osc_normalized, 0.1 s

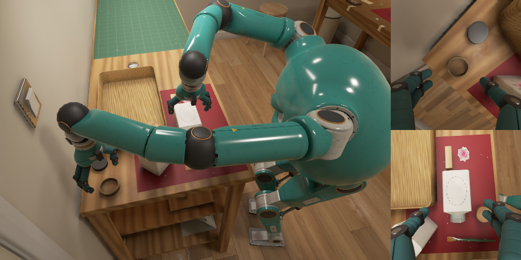R 457 62 958, 11 -33 -94, -94 -35 1, 101, tips 0 -60 146, 12 59 147, -12 59 147. L 686 309 891, 0 1 -100, -44 -90 -1, 89, tips 0 54 146, 12 -52 147, -12 -52 147. Base. Camera 359 691 1542, 8 -67 -74, -99 -12 0

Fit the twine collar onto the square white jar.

[0.002, -0.012, -0.031, 0.000, 0.000, 0.000, -0.61, 0.000, 0.000, 0.000, 0.000, 0.000, 0.000, 0.000, 0.000, 0.000, -0.002, -0.010, -0.034, 0.000, 0.000, 0.000, -0.42, 0.000, 0.000, 0.000, 0.000, 0.000, 0.000, 0.000, 0.000, 0.000, 0.000, 0.000, 0.000]
